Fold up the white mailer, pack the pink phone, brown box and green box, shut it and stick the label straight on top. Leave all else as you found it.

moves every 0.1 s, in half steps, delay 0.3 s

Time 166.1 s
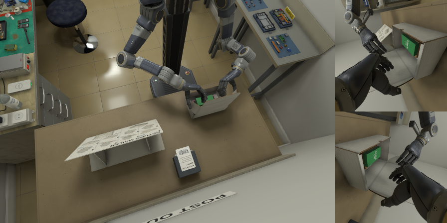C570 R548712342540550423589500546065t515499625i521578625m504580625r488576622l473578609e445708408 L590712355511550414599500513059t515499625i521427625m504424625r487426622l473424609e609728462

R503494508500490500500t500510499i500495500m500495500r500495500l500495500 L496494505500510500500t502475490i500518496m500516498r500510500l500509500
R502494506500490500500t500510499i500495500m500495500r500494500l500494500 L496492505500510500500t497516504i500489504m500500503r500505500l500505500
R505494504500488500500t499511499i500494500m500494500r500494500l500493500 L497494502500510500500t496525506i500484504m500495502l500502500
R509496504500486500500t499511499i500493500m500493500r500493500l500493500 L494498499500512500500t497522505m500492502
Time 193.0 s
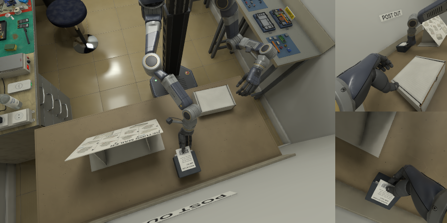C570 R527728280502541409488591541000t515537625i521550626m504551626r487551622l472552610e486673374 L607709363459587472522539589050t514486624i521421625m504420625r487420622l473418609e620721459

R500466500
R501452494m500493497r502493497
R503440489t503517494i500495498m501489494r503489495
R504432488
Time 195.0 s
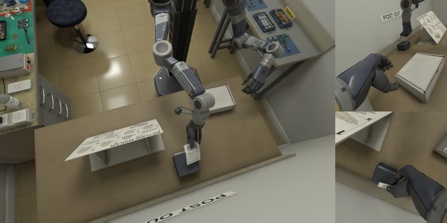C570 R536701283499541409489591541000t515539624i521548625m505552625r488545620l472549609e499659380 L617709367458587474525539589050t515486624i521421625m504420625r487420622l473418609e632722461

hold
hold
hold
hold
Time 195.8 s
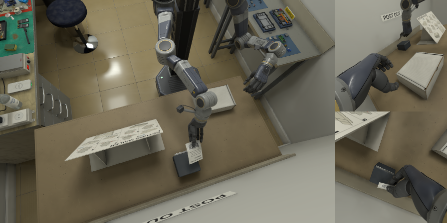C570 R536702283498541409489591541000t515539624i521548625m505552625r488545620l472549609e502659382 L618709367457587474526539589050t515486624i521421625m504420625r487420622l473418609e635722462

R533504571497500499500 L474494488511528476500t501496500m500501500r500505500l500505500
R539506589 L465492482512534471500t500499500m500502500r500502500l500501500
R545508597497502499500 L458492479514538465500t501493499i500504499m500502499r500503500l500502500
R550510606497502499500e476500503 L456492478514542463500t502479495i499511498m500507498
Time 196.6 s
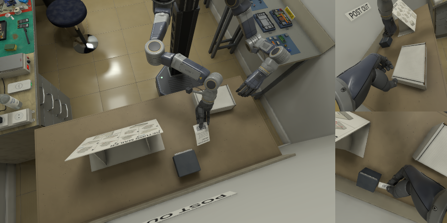C570 R548705310499539408490592538000t515539624i521548625m504551625r488545620l472549609e490661383 L608708362483599499565512575028t516471622i521430624m504426624r487425622l473422609e644707445

R554508608496502498500 L486496497504512491500
R555510610496500498500
R555510610497500499500e554504499
R554508608
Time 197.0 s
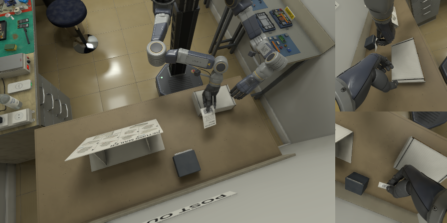C570 R560706333498536407491593536000t515539624i521548625m504551625r488545620l472549609e492662383 L602707359504599510581491558040t515481624i521426625m504426625r487425622l473422609e642693431

R551508607497500499500
R542508589
R521504548
hold
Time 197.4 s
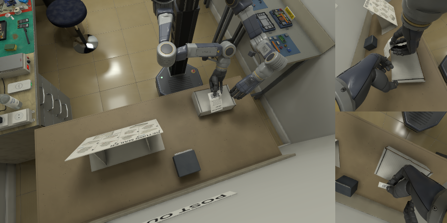C570 R572708357499534406492594534000t515539624i521548625m504551625r488545620l472549609e503663383 L602707359504599510581491558040t515481624i521426625m504426625r487425622l473422609e641692430

hold
R497498499
hold
R500502500498504497500
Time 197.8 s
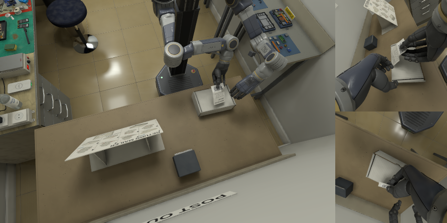C570 R576709366499533406492594533000t515539624i521548625m504551625r488545620l472549609e511665384 L602707359504599509581492558040t515481624i521426625m504426625r487425622l473422609e641692430

R502514499491512486500
R502522496487516480500
R503524493485518476500
R501520494489516479500
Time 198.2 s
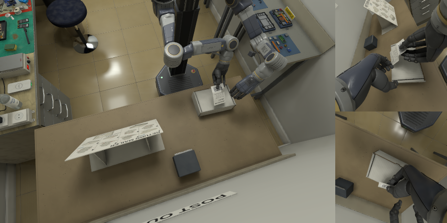C570 R576710365497532405495594532000t515539624i521548625m504551625r488545620l472549609e511665384 L602707359504599509581492558040t515481624i521426625m504426625r487425622l473422609e641692430

R502512499
hold
hold
R496512505493498500500 L475516490502502496500
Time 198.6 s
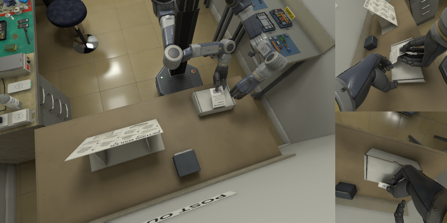C570 R577715364490525404513596524000t515539624i521548625m504551625r488545620l472549609e510670384 L602707359504599509581492558040t515481624i521426625m504426625r487425622l473422609e641692430

R496524505489496502500 L449532480505502492500
R495528503 L437540476505504492500
R497522502497500499500e500502500 L439540475505504492500
R498512501 L451542479503502493500
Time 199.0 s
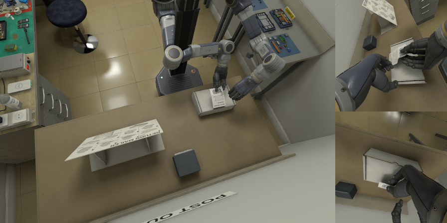C570 R577717364491522403513597521000t515539624i521548625m504551625r488545620l472549609e510671384 L599709357505599511581490557040t515481624i521426625m504426625r487425622l473422609e640692429

L463542486501502494500
Rt505518494i500497499 L480540494
L494536502
L499526503
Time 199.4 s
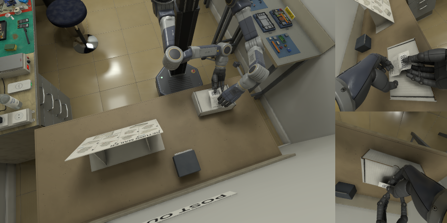C570 R577721364491520402512598518000t515539624i521548625m504551625r488545620l472549609e511672385 L588719352511598514582483555040t515481624i521426625m504426625r487425622l473422609e632691424

Ri500494498 L501516502e504502502
L501508502
hold
hold
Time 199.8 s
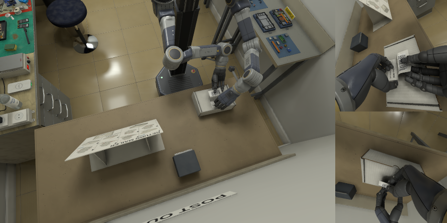C570 R577721364491520402512597519000t516540624i521550626m504552625r488545620l472549609e511672385 L586725351512598514582483554039t515481624i521426625m504426625r487425622l473422609e630694424

R499496503t502508497i499497499m500496498 Lm499498501
R499494503t500501500i499500500m500499500
R499492503t500498500i500502501m500501500r500502500l500502500
Rt501498500i500503501m500502500r500503500l500503500
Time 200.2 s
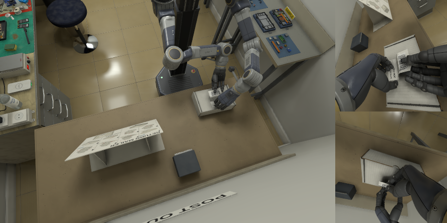C570 R577721364491520402512597519000t516540624i522550626m504552625r488545620l472549609e511672385 L586726351511598513582483554039t515481624i521426625m504427624r487425622l473422609e630694424

R498494501t501497499i500504500m500503499r500505500l500504500 Lm500497501
R498494504t500493500i500511500m500508500r499513501l500512500 Li500499501m500497502
R496492517t500491500i500513500m500509499r500511500
R493492530t500495500i500512500m500508499r500510501l500507500
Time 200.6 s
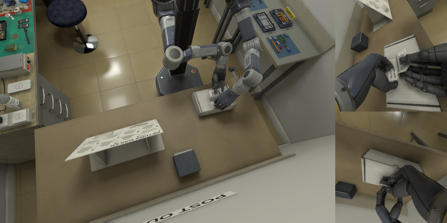C570 R577720364491520402512597519002t515537625i521552626m504555626r488547620l473551609e511672385 L586726351511598513582483554040t515481624i521426625m504426625r487425622l473422609e630694424

R491494539t500499500i500504499m500504498r500506501l500506500
R487492544r500504501 Li500498500
R478490544m500495498
R465488538m500495499 Li500497500m500497501
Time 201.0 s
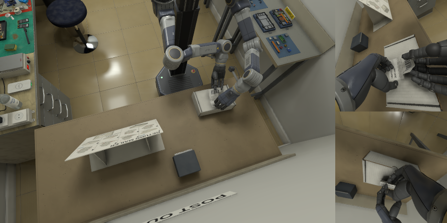C570 R576718368491520402512597518023t515530624i521565626m504569626r487561621l473562609e511672385 L586726351511598513582483554039t515481624i521427626m504426626r487425622l473422609e630694424

R438486513m500496499
R412482487m500497500 Li500501499m500497500
R398480470500500500500m500497500
R395480465e377474507 Li500501500
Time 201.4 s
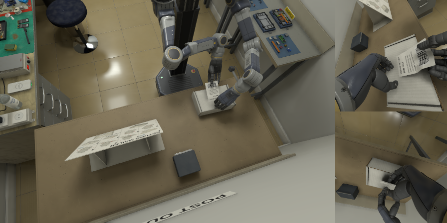C570 R570716376492520402512597519019t515530624i521564625m504566624r487563621l473566609e510672385 L586726351511599513582483555041t515481624i521425626m504426626r487425622l473422609e630694424

R395480465e374466518 Lm500497501
R396482466m500500501
R396482466
R404482468m500501501
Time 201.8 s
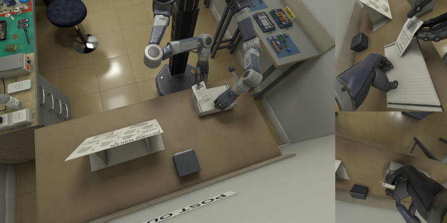C570 R548712369492520402513597519018t515530624i521564625m504563624r487563621l473566609e487669384 L586726351512598513582483555040t515481624i521426625m504426625r487425622l473422609e630694424

R441488481
R481494496 Lm500496502
R500498500
hold
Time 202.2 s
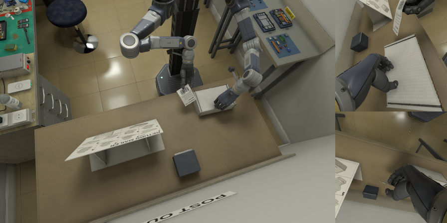C570 R526708362492520402513597519018t515530624i521564625m504563625r487563621l473566609e459663394 L586726351512598513582483555040t515481624i521426625m504426625r487425622l473422609e630694424

hold
Rm500501500
R504498502 L500500504t500496500i500504500m500502501r500505500l499503500
R522488505499500503500 L503476505501502502500t500495500i500505500m500505500r500506500l499510500
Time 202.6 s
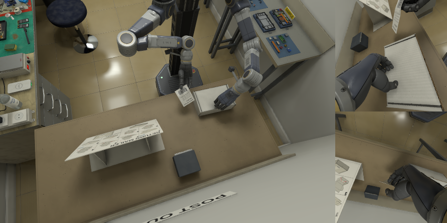C570 R526708362492520402512597519018t515530624i521564625m504563626r487563621l473566609e456662396 L586726351511598513582483555040t515481624i521426625m504426625r487425622l473422609e630694424

R539478506496502505500 L509450511499506503500i500505500m500506500r500506500l500504500
R549476510496502505500 L529444524494516509500t500496500i500505500m500506499r500505500l500505500
R552480512496502505500 L549456540490528518500t500497500i500504500m500504500
R561486511495502508500 L560468550489534521500t500497500l500503500
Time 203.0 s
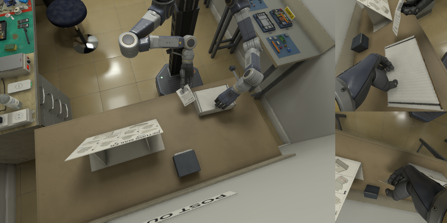C570 R528706362491519402511598518019t515530624i521564625m504564626r487563621l473566609e459662394 L586722352511598513583484554033t515477624i521430625m504429626r487430622l472429609e631693424

R569492511494502509500 L560476547488534519500i500502500m500501500
R570498510494502509500m501500499 L542486533492524514500t501489497i500507498m500504498
R569500511495502508500e598484483 L521492518496514509500t500498500i500502500m500501500
R567502512494502506500e599468492 L505496508t501492498i500503499m500502499
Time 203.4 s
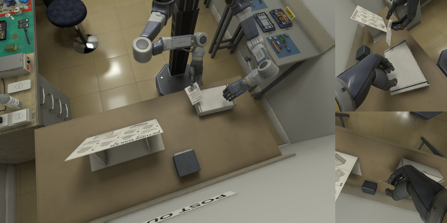C570 R541703364489515402507599515019t515530624i521564625m504564626r487563621l473566609e475661386 L596714360501600504593498536024t515474624i521435625m504434626r487434622l472432609e637695429

R569500511493502507500e599464499 Lt500504502i500496501m500498501
R569500511495500508500m499500500e594472507 L499498503
R569500511495500508500e585486511
R569500511494502506500m499499501
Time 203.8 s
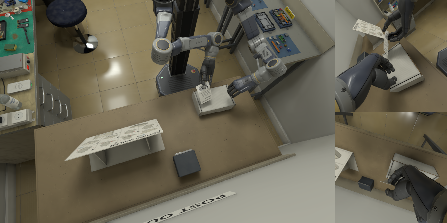C570 R556703366486510401501599510019t515530624i521564625m505564625r487563621l473566609e497657382 L601712363495600501596504527014t516467623i521439625m504436625r487434622l472432609e641697433

R564500512494502506500
R538500507
R509500504
hold
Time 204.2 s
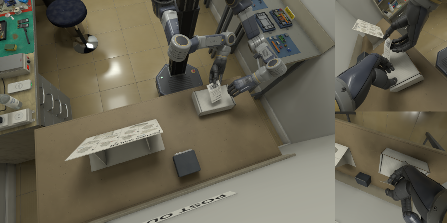C570 R572703368484505401495600506019t515530624i521564625m504564625r487563621l473566609e517654385 L601712363495600502596504527022t515471625i521435625m504434625r487434622l472432609e641696433

hold
Rm500501500
hold
Rm501501500
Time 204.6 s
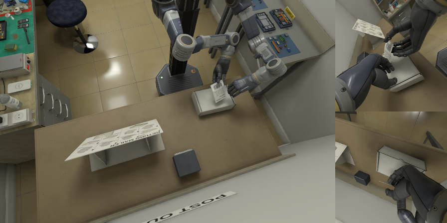C570 R575703369484504401494600505018t515530624i521564625m504563626r487563621l473566609e522655386 L601712363495600502596504527022t515471625i521435625m504434625r487434622l472432609e641696433

B500501500
B500502498
B501503497
B501504496
